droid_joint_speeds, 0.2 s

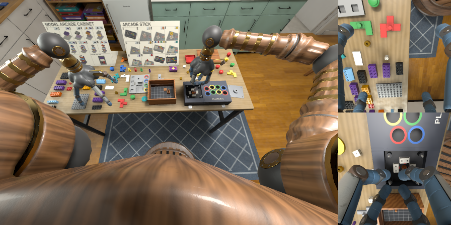R joints 41 88 -98 114 86 -84 -69, 592 -125 930, 0 0 -100, -79 61 0, 29, tips 0 -25 178, 24 0 178, 0 24 178, -24 0 178. L joints 95 80 -89 135 83 -98 90, 414 454 969, 0 0 -100, -64 -77 0, 195, tips 0 110 179, 110 0 179, 0 -110 179, -110 0 179. Torso joints 297. Base. Camera 75 5 1521, 41 4 -91, 11 -99 0

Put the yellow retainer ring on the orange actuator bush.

[-0.19, -0.12, -0.04, -0.80, -0.03, 0.06, -0.59, 0.77, 0.000, -0.012, 0.003, 0.011, 0.000, 0.002, 0.002, 0.009, 0.002, -0.010, 0.000, 0.002, 0.01, -0.01, -0.02, 0.00, -0.02, 0.01, 0.00, 0.00, 0.000, 0.000, 0.000, 0.000, 0.000, 0.000, 0.000, 0.000, 0.000, 0.000, 0.000, 0.000, 0.009, 0.000, 0.000, 0.00]
